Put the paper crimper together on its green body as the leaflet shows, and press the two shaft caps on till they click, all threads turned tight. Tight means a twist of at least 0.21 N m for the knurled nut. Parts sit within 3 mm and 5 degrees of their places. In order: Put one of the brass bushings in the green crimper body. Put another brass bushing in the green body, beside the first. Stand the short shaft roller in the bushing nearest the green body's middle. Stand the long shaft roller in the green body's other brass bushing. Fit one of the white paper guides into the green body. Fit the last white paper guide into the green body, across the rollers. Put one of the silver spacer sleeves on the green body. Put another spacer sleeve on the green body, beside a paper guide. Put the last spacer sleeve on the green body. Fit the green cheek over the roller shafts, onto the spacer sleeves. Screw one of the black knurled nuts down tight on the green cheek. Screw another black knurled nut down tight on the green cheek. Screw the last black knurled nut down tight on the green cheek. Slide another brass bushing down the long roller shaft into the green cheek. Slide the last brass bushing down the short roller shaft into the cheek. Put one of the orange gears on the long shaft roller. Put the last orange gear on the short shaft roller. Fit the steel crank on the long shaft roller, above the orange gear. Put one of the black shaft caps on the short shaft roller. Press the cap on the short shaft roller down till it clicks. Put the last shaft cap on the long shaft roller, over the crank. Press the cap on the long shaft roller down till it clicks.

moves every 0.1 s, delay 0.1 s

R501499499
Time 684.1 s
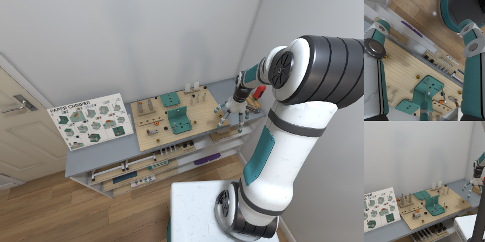C554 R570665374500600500400500496158t500410647i585472647m553573647r447573647l415472647e555537297

B502498502
B508494506
B517489511
B526484516
B533479521
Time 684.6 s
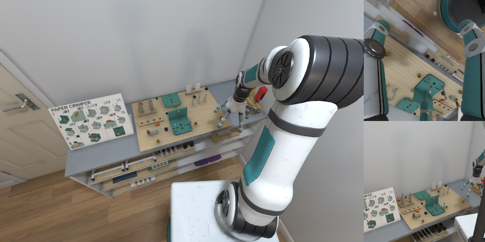C553 R570664375500600500400500496158t500410647i585472647m553573647r447573647l415472647e555537297

B539475526
B544471529
B548469532
B551468533
B551468534
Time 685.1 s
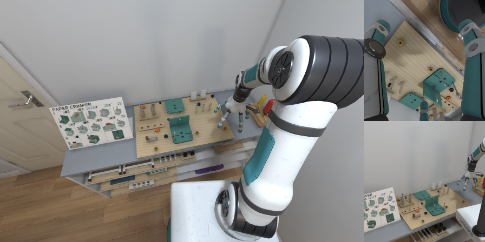C554 R570664375500600500400500496158t500410647i585472647m553573647r447573647l415472647e555537298

B550469533
B548470532
B544472529
B539475525
B532479521
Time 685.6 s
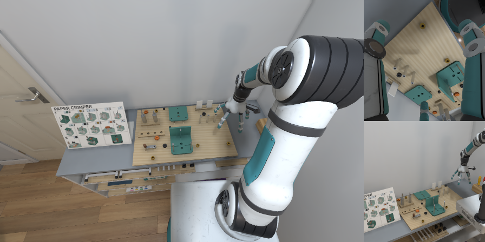C554 R570665374500600500400500496158t500410647i585472647m553573647r447573647l415472647e555537297

R499499498 B525484517
B516489511
B508495505
hold
hold
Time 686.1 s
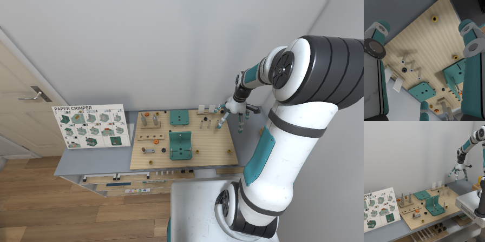C554 R570665374500600500400500496158t500410647i585472647m553573647r447573647l415472647e554537296

hold
hold
hold
R501503499e500503500
R501510498e500511500
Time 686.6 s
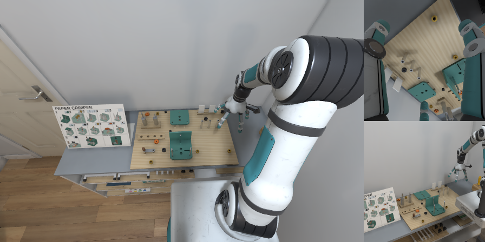C554 R570665374500600500400500496158t500410647i585472647m553573647r447573647l415472647e555537297

R500517498e500518500
R500520499e500521500
R500518499e500520499
R501511499e500514499
hold
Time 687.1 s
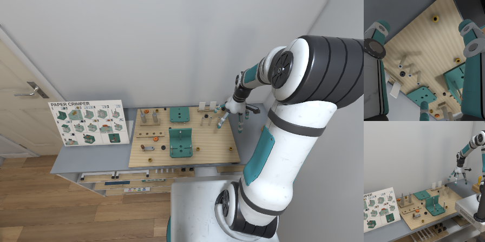C554 R570665374500600500400500496158t500410647i585472647m553573647r447573647l415472647e555536297

hold
hold
hold
hold
Ri501500499l499500499
Ri508498496l492498496
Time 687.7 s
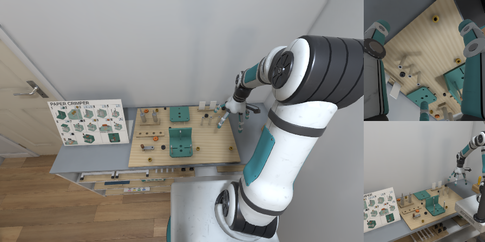C554 R570664374500600500400500496158t500410647i585472647m553573647r447573647l415472647e555537297

Ri516495491l484495491
Ri523492486l477492486
hold
Ri512496490l488496490
hold
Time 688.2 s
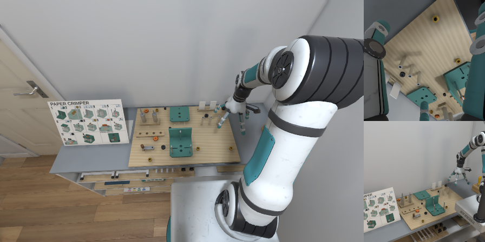C554 R570664374500600500400500496158t500410647i609464633m553573647r447573647l391464633e555537297

hold
Ri502499498l498499498
R501500498t500503500i504499496m498498500r502498500l496499496
R502501496500501500500t500507500i504499496m496495500r504495500l496499496
R504504493500503500500t500509500m495492500r505492500
R505508491500504500500t500510500m494492500r506492500
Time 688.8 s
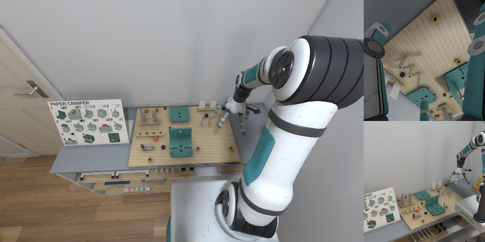C554 R570665374500600500400500496157t500414647i609465633m551570647r449570647l391465633e555537297

R506512490500504500500t500509500m494492500r506492500
R507517489500505500500t500507500m494492500r506492500
R508520486500506500500t500505500m494491500r506491500
R508523485501506500500t500505500m494491500r506491500
R509524485501506500500t500506500m494491500r506491500
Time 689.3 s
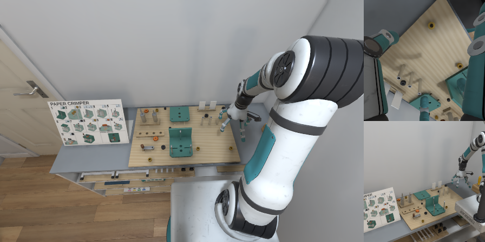C554 R574673368500600499400500506127t500427647i609465633m541557647r459557647l391465633e557538299

R509525485500506500500t500507500m493491500r507491500
R508526486500506500500t500508500m493491500r507491500
R508526486500506500500t500508500m493491500r507491500
R507526486500505500500t500508500m493491500r507491500
R507526487500505500500t500508500m493491500r507491500
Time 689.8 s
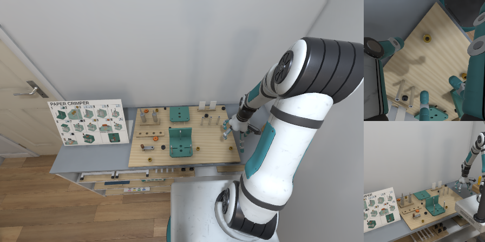C554 R578687361500600500401500517097t500438647i609465633m532544647r468544647l391465633e561541305

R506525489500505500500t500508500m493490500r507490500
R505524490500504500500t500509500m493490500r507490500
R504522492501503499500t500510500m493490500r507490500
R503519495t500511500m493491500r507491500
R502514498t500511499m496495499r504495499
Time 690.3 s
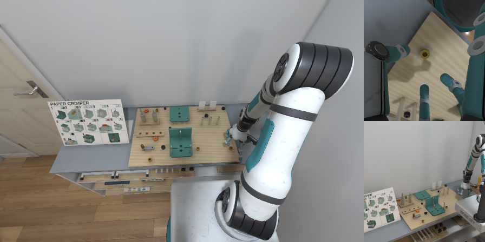C554 R581702356500600500403500525061t500453647i609465633m520528647r480528647l391465633e566548313

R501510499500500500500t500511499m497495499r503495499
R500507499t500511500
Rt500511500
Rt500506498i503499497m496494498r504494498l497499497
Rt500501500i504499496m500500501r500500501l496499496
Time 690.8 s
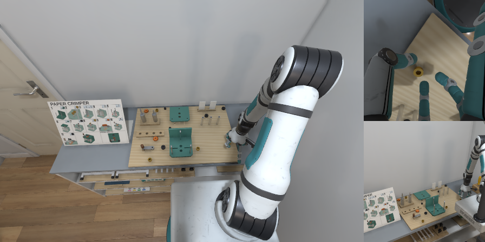C554 R581706355500600500403500525042t500469647i609465633m516522646r484522646l391465633e567551316

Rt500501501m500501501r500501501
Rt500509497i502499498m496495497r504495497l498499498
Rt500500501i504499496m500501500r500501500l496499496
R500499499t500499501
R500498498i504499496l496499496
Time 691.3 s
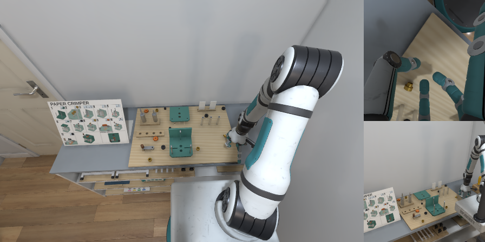C554 R581706356500600500403500525033t500475646i609465633m514519645r486519645l391465633e567550316

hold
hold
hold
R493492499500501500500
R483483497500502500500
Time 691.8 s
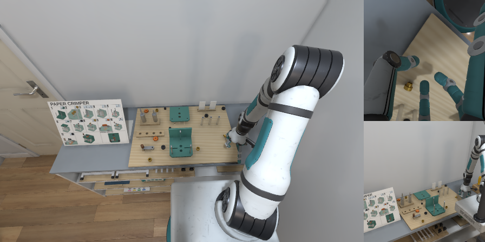C554 R581706355500600500403500525038t500473647i609465633m515522646r485522646l391465633e567550316

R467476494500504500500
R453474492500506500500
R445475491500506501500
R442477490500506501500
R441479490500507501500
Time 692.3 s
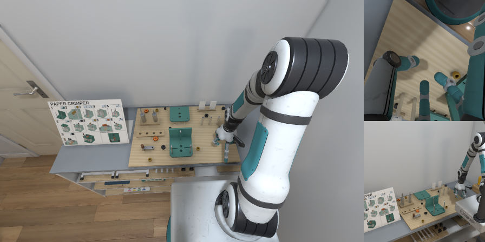C554 R555692352501600500406500535038t500473647i609465633m515522646r485522646l391465633e551540303

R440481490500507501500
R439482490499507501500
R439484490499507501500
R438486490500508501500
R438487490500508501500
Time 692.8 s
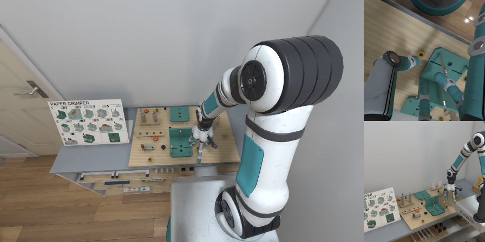C554 R526684348501600500411501546038t500473647i609465633m515522646r485522646l391465633e541536295

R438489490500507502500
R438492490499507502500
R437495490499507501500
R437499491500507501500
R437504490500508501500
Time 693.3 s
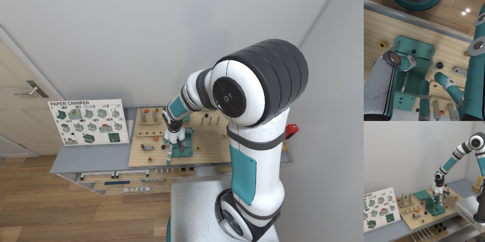C554 R492679343501600500418501558038t500473647i609465633m515522646r485522646l391465633e529536291

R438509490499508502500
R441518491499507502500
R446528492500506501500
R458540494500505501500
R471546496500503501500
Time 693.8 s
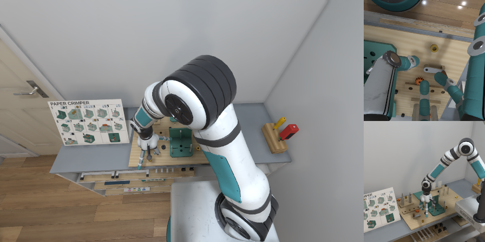C554 R461689338501600500427500568038t500473647i609465633m515522646r485522646l391465633e511545296

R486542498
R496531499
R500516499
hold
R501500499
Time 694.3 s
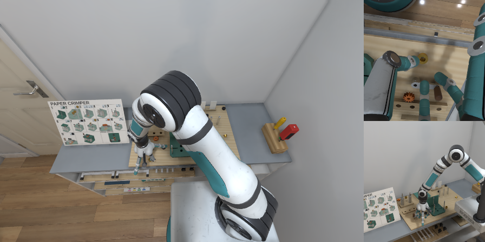C554 R455705338500600500428500569038t500473647i609465633m515522646r485522646l391465633e498557302

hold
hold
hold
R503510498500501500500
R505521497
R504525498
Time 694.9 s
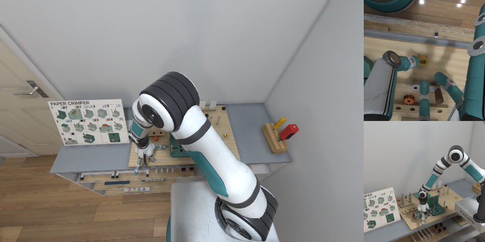C554 R455709337500600500428500570038t500473647i609465633m515522646r485522646l391465633e498558303

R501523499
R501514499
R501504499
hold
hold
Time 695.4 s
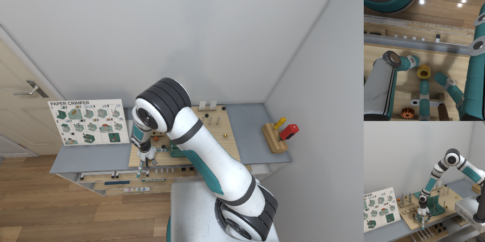C554 R456717337500600500428500570038t500473647i609465633m515522646r485522646l391465633e494564306

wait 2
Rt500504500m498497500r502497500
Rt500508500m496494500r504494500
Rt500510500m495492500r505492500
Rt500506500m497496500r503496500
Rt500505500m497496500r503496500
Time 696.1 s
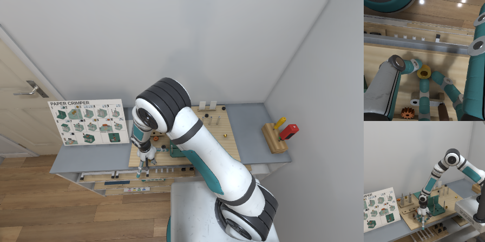C554 R456717337500600500428500570023t500481647i609465633m512516647r488516647l391465633e494564306

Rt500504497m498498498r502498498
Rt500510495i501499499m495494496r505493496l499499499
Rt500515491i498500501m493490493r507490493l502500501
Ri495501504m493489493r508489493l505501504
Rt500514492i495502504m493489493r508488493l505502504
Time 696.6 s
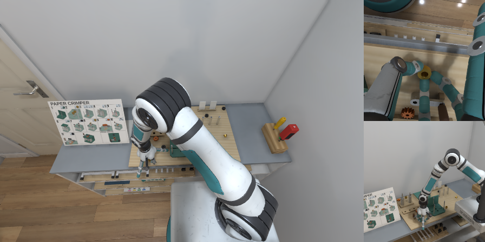C554 R456717337500600500428500570019t500484646i605466636m510515646r490515646l395466636e494564306

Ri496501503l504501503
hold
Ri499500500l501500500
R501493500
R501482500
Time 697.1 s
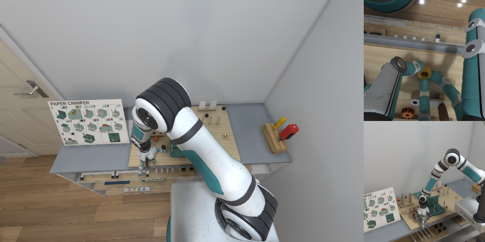C554 R456717337500600500428500570019t500484646i598468641m511514646r490515646l402468641e494564306

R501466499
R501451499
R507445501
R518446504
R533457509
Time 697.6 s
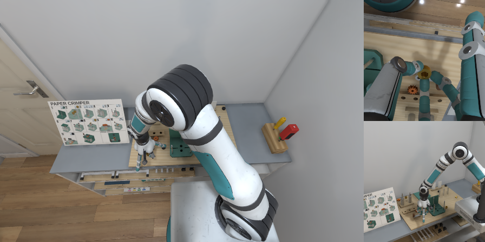C554 R458695338500600500428500570019t500484646i595469643m511514646r490515646l405469643e503552300

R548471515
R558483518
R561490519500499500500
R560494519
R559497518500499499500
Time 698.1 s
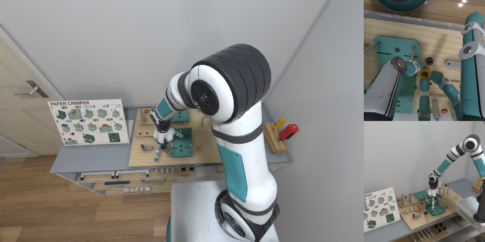C554 R485683346499600500428499569019t500484646i595469643m511514646r490515646l405469643e522540296

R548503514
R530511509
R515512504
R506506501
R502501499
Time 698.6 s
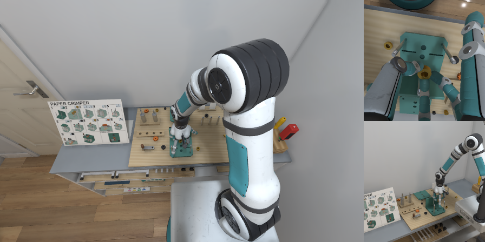C554 R502686352500600499427500569019t500484646i595469643m511514646r490515646l405469643e529540300

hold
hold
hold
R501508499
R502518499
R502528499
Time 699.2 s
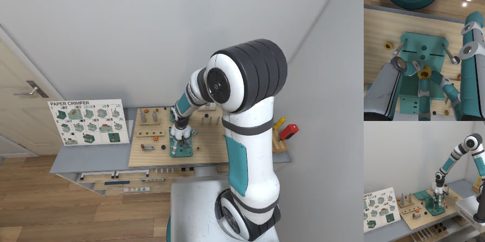C554 R502688352500600500427500569019t500484646i595469643m511514646r490515646l405469643e528541301

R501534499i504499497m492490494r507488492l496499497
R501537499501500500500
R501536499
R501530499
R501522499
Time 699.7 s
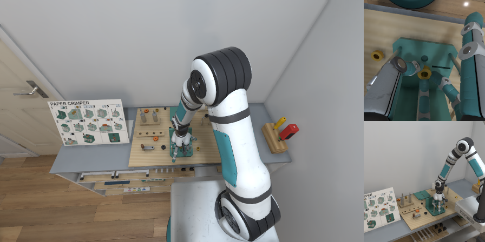C554 R503706352500600500427500569019t500484646i595469643m510515646r489514646l405469643e522551314

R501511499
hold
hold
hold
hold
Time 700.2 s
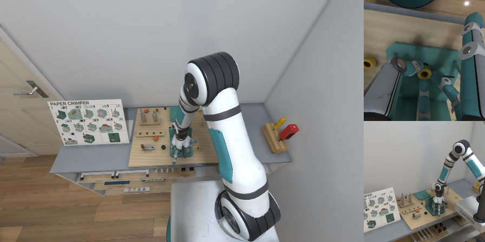C554 R503712352500600500427500569019t500484646i595469643m510515646r489514646l405469643e520555318

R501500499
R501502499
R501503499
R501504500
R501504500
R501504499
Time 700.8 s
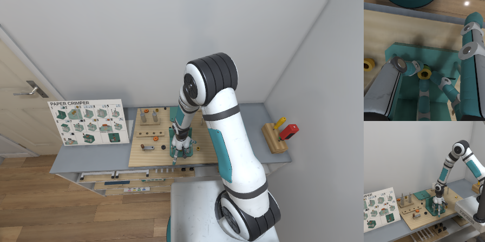C554 R503714352500600500427500569019t500484646i595469643m510515646r489514646l405469643e519556319

hold
hold
Rt500509495m496492496r506493496
hold
R501500499
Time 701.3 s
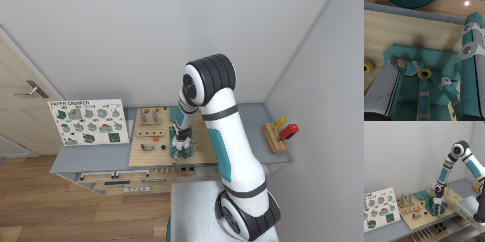C554 R503715352500600500427500569019t500483646i595469643m510515646r489514646l405469643e519557319

Rt500505498i503499498m497496498r503496498l497499498
Rt500501500i501500500m499500500r500499500l499500500
Rt500499500m500501500r499500500
hold
Rt500499499m500501499r499500499
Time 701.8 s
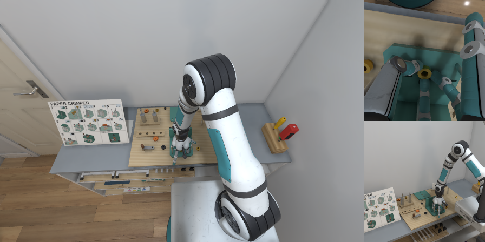C554 R503715352500600500427500569021t500482647i595469643m511515647r489516647l405469643e519557319

Rt500498500m501501500r499501500
Rt500494500i504499497m503505500r496504500l496499497
Rt500490500i510497493m506508500r494508500l490497493
Rt500489500i513496490m506508500r493509500l487496490
Rt500491500i512496490m503504500r497505500l488496490
Rt500495501i508497493m501501501r499501501l492497493
